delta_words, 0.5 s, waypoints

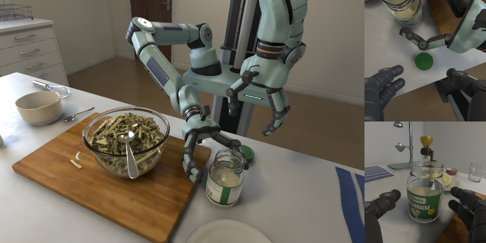R 114 396 381, 31 21 -93, -95 1 -32, 103, tips 0 -64 177, 15 62 178, -15 62 178. L 208 317 500, 0 100 1, -72 -1 69, 89, tips 0 57 176, 15 -55 178, -15 -56 178. Camera 459, 3 56 83, 100 -5 0

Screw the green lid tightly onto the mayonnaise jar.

R right 9 down 10 near 26 tipaway 0 open 1t500500500i500500500m500500500 L down 116 away 1 tipaway 0 open 1t500501500i500500500m500500500
